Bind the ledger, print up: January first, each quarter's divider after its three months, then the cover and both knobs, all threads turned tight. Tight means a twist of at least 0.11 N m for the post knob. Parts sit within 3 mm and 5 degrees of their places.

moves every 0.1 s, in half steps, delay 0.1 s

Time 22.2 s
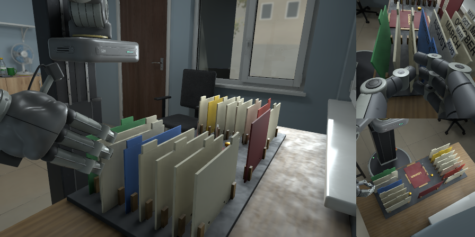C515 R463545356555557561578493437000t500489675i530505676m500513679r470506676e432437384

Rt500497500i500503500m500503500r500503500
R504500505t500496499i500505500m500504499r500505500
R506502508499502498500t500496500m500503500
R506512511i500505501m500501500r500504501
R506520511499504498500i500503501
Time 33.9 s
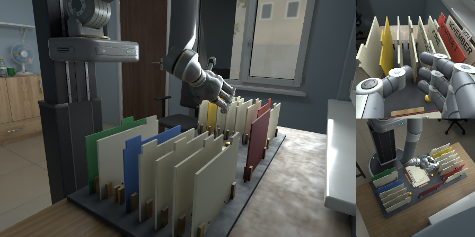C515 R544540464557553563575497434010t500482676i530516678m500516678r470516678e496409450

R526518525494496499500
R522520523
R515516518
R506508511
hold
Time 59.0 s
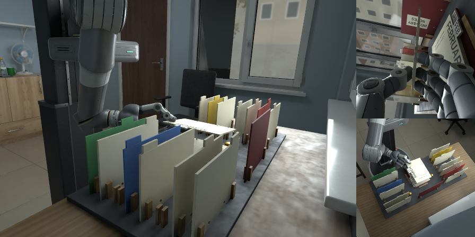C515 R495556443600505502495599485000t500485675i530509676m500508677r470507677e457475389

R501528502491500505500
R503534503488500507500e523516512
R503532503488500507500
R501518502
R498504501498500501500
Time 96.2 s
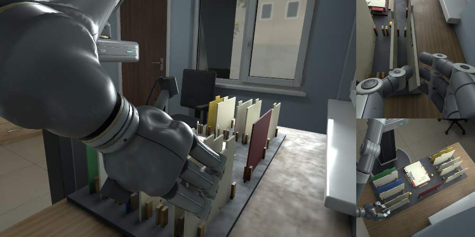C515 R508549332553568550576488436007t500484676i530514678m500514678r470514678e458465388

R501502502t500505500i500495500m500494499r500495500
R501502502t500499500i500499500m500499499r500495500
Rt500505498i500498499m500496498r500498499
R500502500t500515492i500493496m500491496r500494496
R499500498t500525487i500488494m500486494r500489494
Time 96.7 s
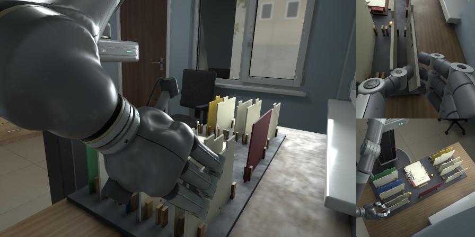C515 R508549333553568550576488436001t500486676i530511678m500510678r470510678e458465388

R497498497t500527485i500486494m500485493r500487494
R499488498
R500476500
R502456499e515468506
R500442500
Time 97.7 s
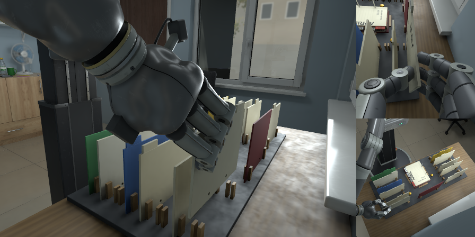C515 R512529336554566553574493433000t500488675i530510678m500510678r470510677e462451391

R559434571539516504500e536466525
R558440579546516506500e534472526
R550450583549514506500e528474524
R536460582548512505500e521476519
R519472580549508506500e505476512
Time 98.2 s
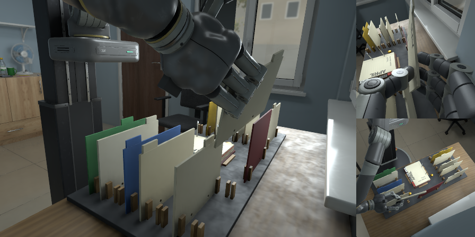C515 R526512356560545566562524426000t500488675i530510678m500510678r470510677e472440399

R502482581549508506500e491472502
R486492584549510506500e482466500
R470498590549514509500e479462499
R459502591547516510500
R448508595546520511500
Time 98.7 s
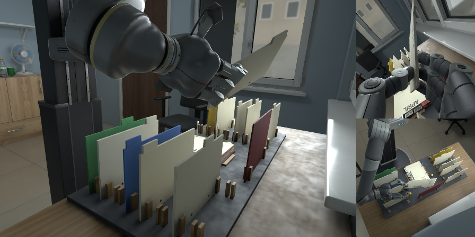C515 R523509383568516571549563439000t500488675i530510678m500510678r470510677e470427402

R443514597543524514500
R441516601541526515500
R439522608540528517500e505484512
R441528614538528518500e508500506
R445536616537530516500e509516498
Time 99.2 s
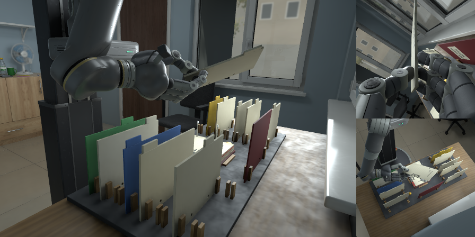C515 R509513408583503556525586457000t500488675i530510678m500509678r470509677e470421406

R451542608534530516500e512534490
R459548598531530516500
R471552581526528515500
R477558563521524513500
R484570550516520510500
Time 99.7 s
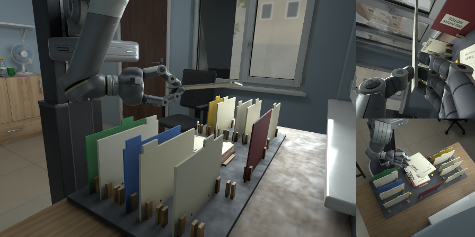C515 R498525434595504530502598480000t500487675i530510677m500509678r470509677e473431403

R489582537512516508500e488596466
R494582524508510506500e485588473
R496572511504506505500
R497554505
R500536503
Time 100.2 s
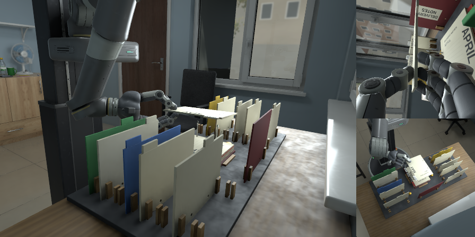C515 R496546441598507519495599489000t500487675i530510677m500509678r470509677e470456395

R500518500
hold
hold
hold
R500506500501502502500
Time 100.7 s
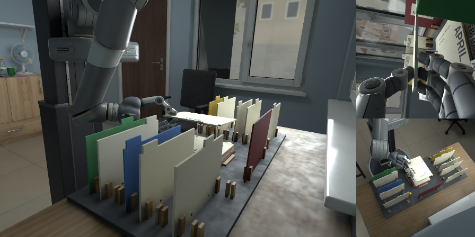C515 R496549441598508519494599488000t500487675i530510677m500509677r470509677e470461395

R502514499503502503500
R502516499
R500514497501502502500t500526486i500486493m500486494
R500512497
R502510499
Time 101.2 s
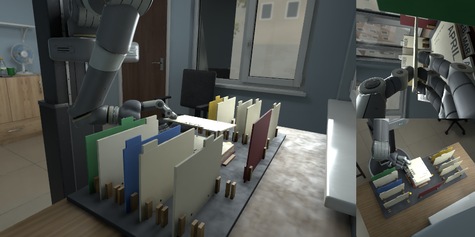C515 R496553440598510518492599490000t500487675i530509677m500509677r470509677e471463396

R503508500
R503504503
R498502504
R495504504
R496504498
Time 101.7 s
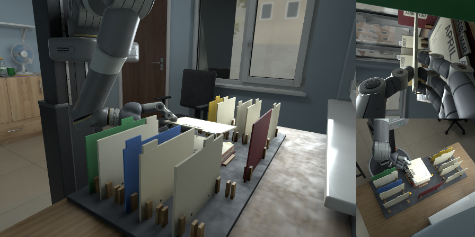C515 R496555441598510517491599490000t500487675i530509677m500509677r470510677e472465396

R499506496498500501500
R500512497495500504500
R500520503491500505500e519512513
R501524504488500507500
R503524503488500507500
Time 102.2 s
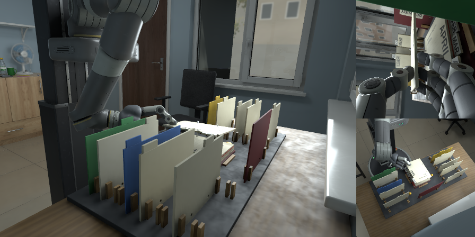C515 R496559441597515517488598484000t500487675i530509677m500509678r470510677e475467398

R501514502
hold
hold
R500500500t500520490i500490496m500490496r500490496
Rt500507497i500496499m500496499r500497499
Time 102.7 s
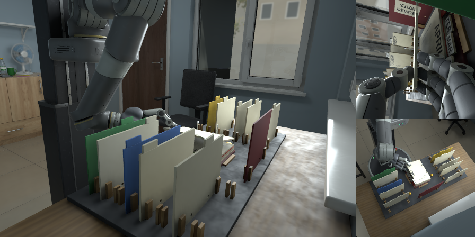C515 R496561441597517517486597481000t500487675i530509677m500509678r470510677e477468399

Rt500499500i500501500m500501500r500501500
R498500501500500500500t500498500i500502500m500502500r500502500
R497500503t500498500i500503500m500503500r500503500
R495500504
R488500507r500502500
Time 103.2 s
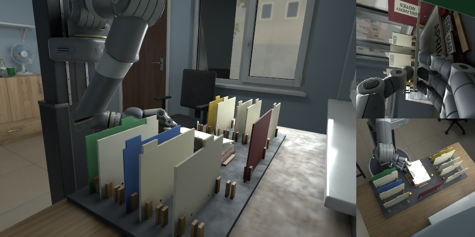C515 R496562441597518517486597481005t500484676i530513678m500512678r470512677e476468399

R479500512i500500499r500501500
R467506517
R463514521
R466516518i500499499
R470514514
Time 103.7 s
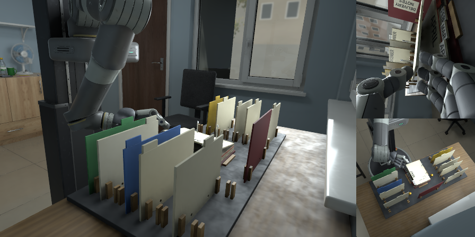C515 R488564446597517516486597481006t500484676i530514677m500513678r470513677e467475394

R471514503
R470514491
R474502488i500498500
R482488491496496501500i500499500m500501500e493486495
R497476497489492499500t500499500i500501501m500502500r500501500e511472501
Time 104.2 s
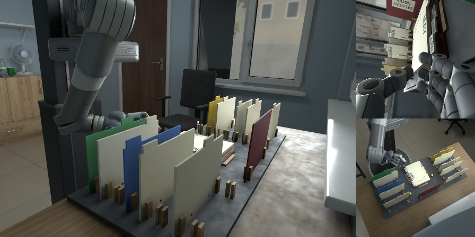C515 R481566445597517517486597481006t500484676i530513677m500513678r470513677e461478391

R516470500483486496500i500502501r500502501
R531460506478480495500t500498500i500502501m500502500
R543452508472476495500i500502501
R557446510468472493500r500501500
R569444511464470491500
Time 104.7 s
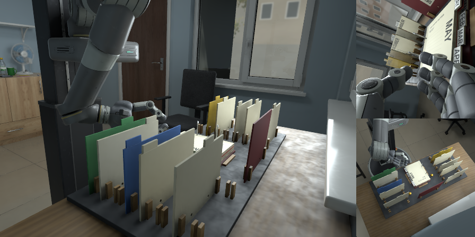C515 R488555446594519530495591459010t500482676i530515678m500516678r470515678e470464395

R576446510461468491500e583394579
R580448509461468491500e582396596
R584454508461468491500
R588460505463468489500
R588464503463468489500
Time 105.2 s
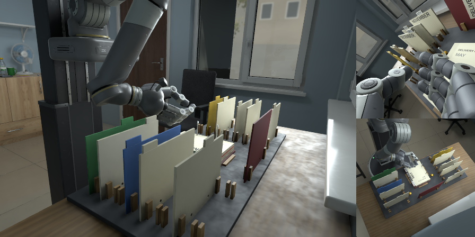C515 R512540449581527551523567429010t500482676i530515678m500516678r470516678e494431424

R587470501463468489500
R588476503463468489500e530452599
R591480503461468491500
R592486504461468491500
R588494505461468491500
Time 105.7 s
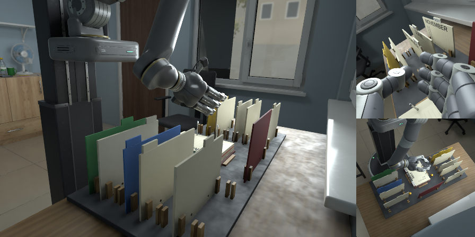C515 R534535450567539562549539422010t500482676i530515678m500516678r470516678e501419446

R584500508461468491500
R581504511461470491500
R570510512462474492500e514504567
R560514513468476493500e513510559
R549516512474480493500e511512545
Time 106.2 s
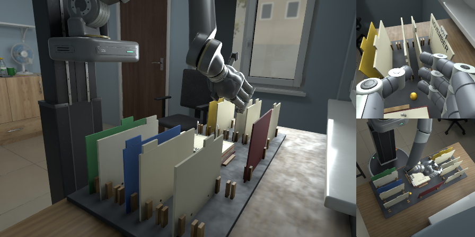C515 R556536453552557563574507433010t500482676i530515678m500516678r470516678e505417465

R537516513478484495500
R529522520487492497500
R526526525493496498500
R521526522
R515518518
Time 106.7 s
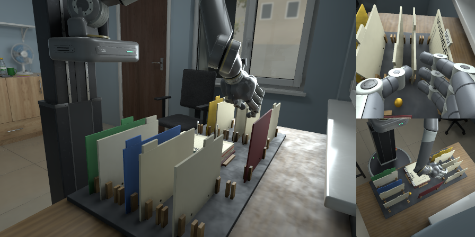C515 R566543459547564561581496441010t500482676i530515678m500516678r470516678e508422474

R505510509
hold
hold
R500500500
Rt500504500i500496500m500496500r500496500
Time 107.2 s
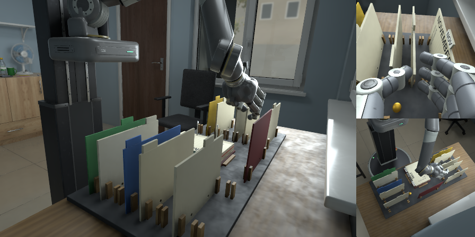C515 R567544460548564560581495441010t500482676i530515678m500516678r470516678e509423475

R500502503t500505500i500495500m500495500r500495500
R500504503i500495500m500495500r500495500
R500502503t500505500i500495500m500495500r500495500
R500500503t500499500i500495500m500499500r500495500
R498500501t500503498i500499499m500497499r500499499
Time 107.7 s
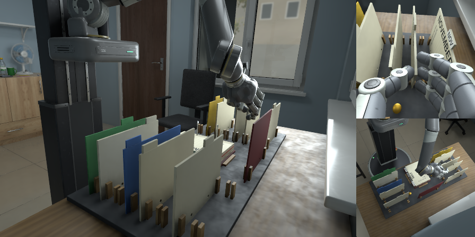C515 R567545460548564560581495441002t500486676i530509678m500512679r470509678e509424475

R497500500t500508496i500498498m500495497r500498498
R494500492t500512495i500497498m500494497r500497498
R490498488t500510496
R488498482m500492497
R485498479i500498499m500490496r500498499e500502490
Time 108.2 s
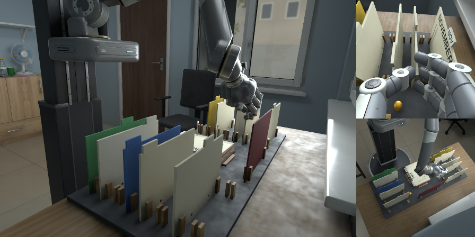C515 R565545458548564560581495441000t500489675i530505676m500513678r470506676e508423473

R488500482
R493500488
Rm500490497
R499500498
hold
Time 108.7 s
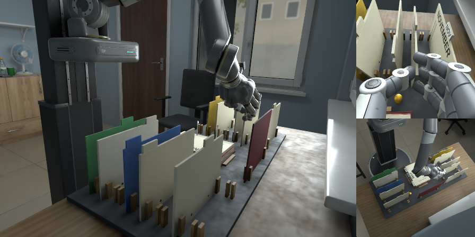C515 R563545455548564560581495441000t500489675i530504676m500512678r470506676e508424472

hold
R500498500t500506498m500493497
R502498499t500502499m500497499r500499500
R502498499t500499500i500501500m500501500r500501500
R503498500t500498500i500503500m500502500r500503500
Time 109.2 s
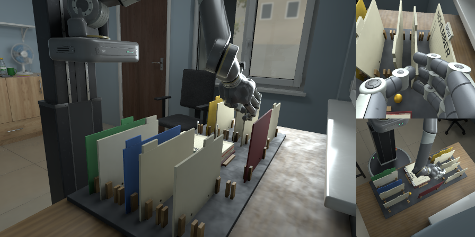C515 R564544455548564560581495441002t500488675i530504675m500513679r470506676e508424472

R504500505t500497500i500504500m500503500r500504500
R506502508t500497499i500504500m500503499r500504500
R506512511t500497500m500503500
R506520511i500504501m500501500r500504501
R506522511
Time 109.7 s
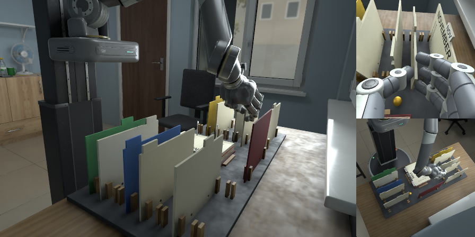C515 R565547457548564560581496441009t500484675i530509676m500517678r470511676e509425473

R508520509498500501500r500503501
R504512507r500501500
hold
R499500498
hold
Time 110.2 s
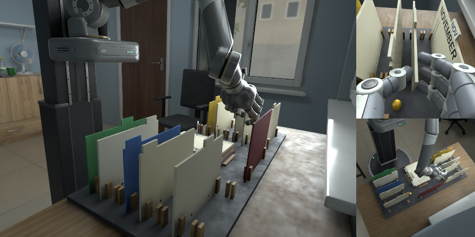C515 R566550459547565560581496441009t500484675i530511676m500517678r470513677e510427474

hold
hold
Rt500503501i500499502m500494500r500498501
R501500502
Ri500498501m500494500r500497501
R501502502t500499500i500499500m500494499r500496500
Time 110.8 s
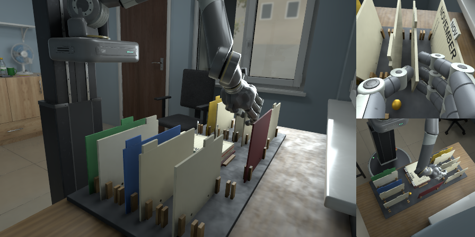C515 R566550458547565560581496441003t500485676i530512678m500512679r470512678e510427474

Rt500501500m500498500r500499500
Rt500511496i500494498m500495498r500496498
R499500498t500522489i500489495m500490495r500491495
R497498497t500528485i500485494m500485493r500487494
R497488497i500486493r500487494
R499474498
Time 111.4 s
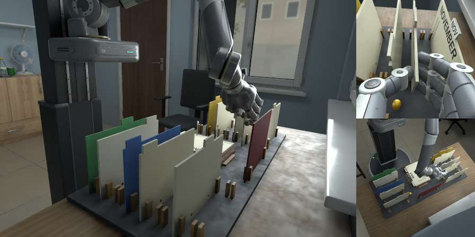C515 R566550458547565560581496441000t500488675i530510678m500510678r470510677e510427473

R500456500i500486494e489470512
R500444500e485462510
R497444497503502500500e483462504
R492452494506504501500e485468497
R486458486513510500500e486474483
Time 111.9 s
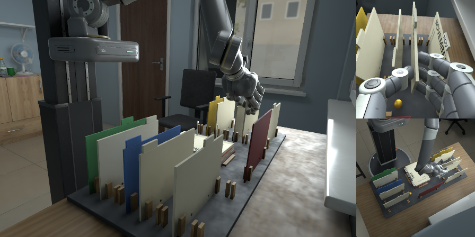C515 R566538458548565560580496440000t500488675i530510678m500510678r470510677e506419476

R477460478518516500500
R465462470525524502500
R455460462531530503500
R447462458535532502500
R440464456538532505500
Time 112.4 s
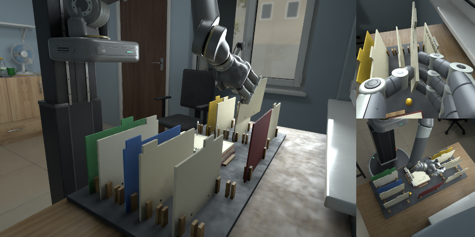C515 R557526450560552560565512425000t500488675i530510678m500510678r470510677e500410464

R436468460541532505500e480490438
R431474466541532505500
R431486474541532505500
R433494482542530504500
R435506494544530506500
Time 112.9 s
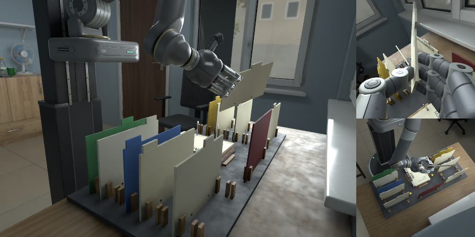C515 R541519441575536555540542419000t500488675i530510678m500510678r470510677e496408451

R437516503544530506500
R438526507542528504500i500485493
R437532508542528504500e488558416
R433540506545528504500e483572407
R431544508545526504500
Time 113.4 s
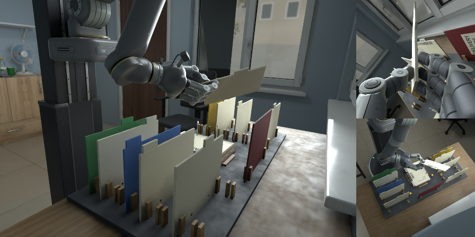C515 R521524441589519541513577437000t500488675i530510678m500510678r470510677e491422425

R430548506544526503500
R430550503542526504500
R436552504539526504500
R441554504537524503500
R451552504531518503500
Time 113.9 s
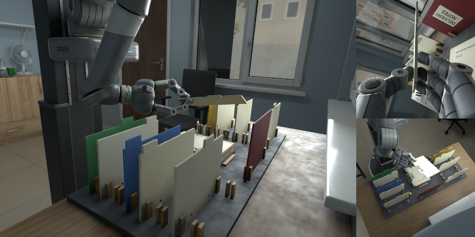C515 R504537442597510523498595468000t500488675i530510678m500510678r470510677e479443403

R463548502524514501500
R477540504516510500500
R488532502508504501500
R496518501e505520503
hold
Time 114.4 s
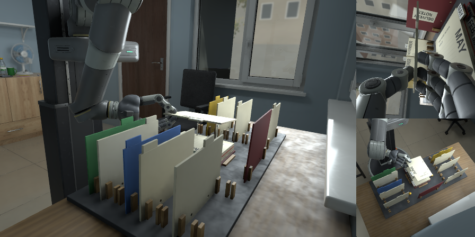C515 R496549442599507513494599489000t500487675i530509678m500510678r470510677e468464393

hold
hold
R502508499498502501500
R503514497
R502516499
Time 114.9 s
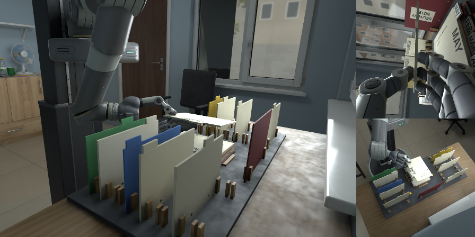C515 R496551442599508512493599488000t500487675i530509678m500510678r470510677e469465394

R500516497501502502500
R502514496
R500510497498500501500
R501506502
R501504504
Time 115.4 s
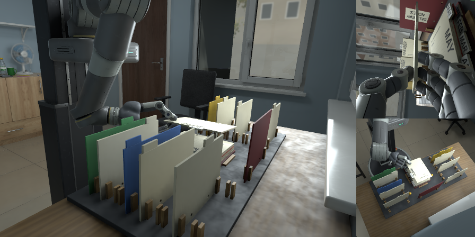C515 R496555442599510512492599488000t500487675i530509678m500510678r470510677e469467395

R498504504
R497504503
R497504500
R497504497
R500510497496500501500
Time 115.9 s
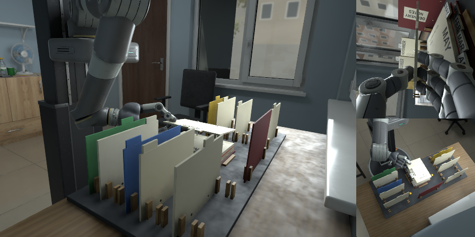C515 R495556442599510511492599488000t500487675i530509678m500510678r470510677e469469394

R501514502491500505500
R503516503488500507500
R503516503488500507500
hold
R498502501
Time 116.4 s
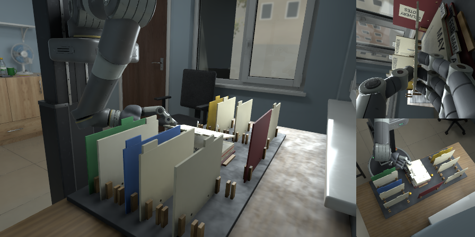C515 R496560442598516511487597480000t500487675i530509678m500510678r470510677e473470397

hold
hold
R500502500500500500500t500520490i500489495m500489495r500491497
Rt500507497i500496498m500496498r500497499
Rt500499500i500501500m500501500r500501500
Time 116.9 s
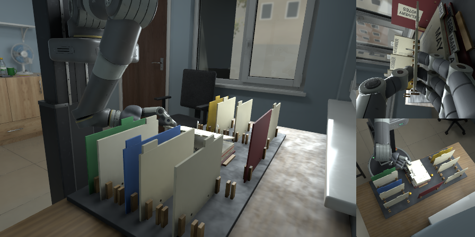C515 R496560442598516511486597480000t500487675i530510678m500510678r470510677e473470397

R498500501t500498500i500502500m500502500r500502500
Rt500497500i500503500m500503500r500503500
R496500501m500503500r500503500
R488500505
R479500509r500501500
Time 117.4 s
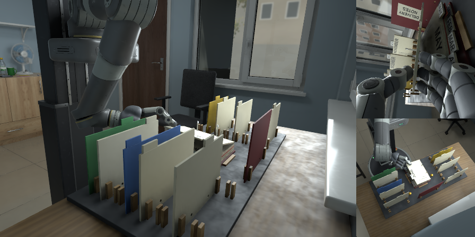C515 R495560443598516511486597480007t500484676i530514678m500514678r470513677e471471396

R472508513e473526489
R466518515i500500499e470536489
R469524516
R473524512i500499499
R472520500
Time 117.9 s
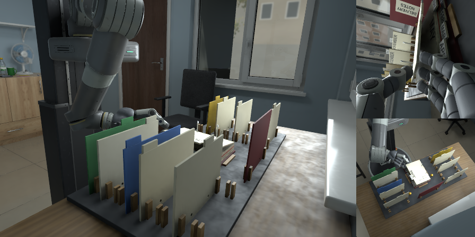C515 R487565446598516510487597480008t500483676i530515678m500514678r470514677e463479393

R470514491
R471500487497498500500
R476484486494498499500
R483462486489494499500i500501500m500501500r500501500
R489446481481490495500t500499500
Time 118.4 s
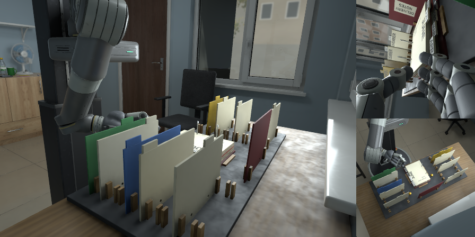C515 R480564444598516511487596477008t500483676i530514677m500514678r470514677e456477389

R491430474472486492500e491418486
R489418468464482491500i500501501m500501500r500501501
R485410460458478490500t500499500
R479408450457474489500
R472416438457472489500e480372514
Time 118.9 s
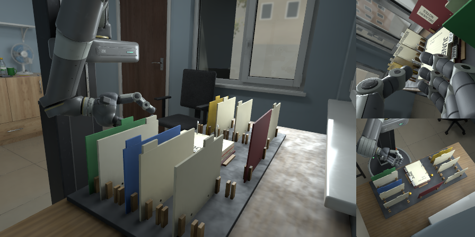C515 R476543435596515522500584446010t500482676i530516678m500516678r470516678e453446388

R467426429457472489500e477386519
R465440420458472490500
R462456410458472490500
R458470399458470490500
R458482392458470490500e461468503
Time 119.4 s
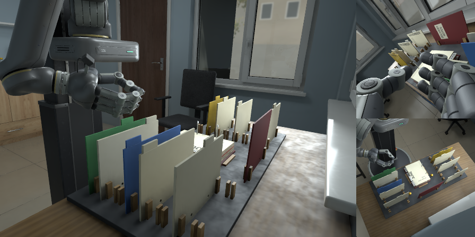C515 R466526414589520541524555420011t500482676i530516678m500516678r470516678e444421393

R456492391458470493500e467486498
R456498391459470495500e465498492
R456506394459468495500e464508488
R460514401461466496500e470518486
R465526414462468498500e483524486
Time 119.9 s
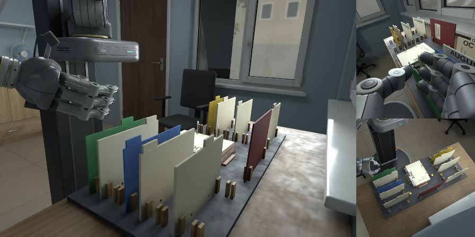C515 R455525387577533555550523416011t500482676i530516678m500516678r470516678e437420391

R473536429465470498500e493530485
R479542447467472501500
R487546462471474503500
R496542477478480502500
R502538490483486501500
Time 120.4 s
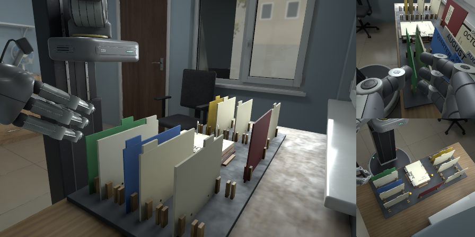C515 R447535369560551562573498431011t500482676i530516678m500516678r470516678e434428387

R508530504488492502500
R514524514496496501500
R518520519
R515518518
R509510511
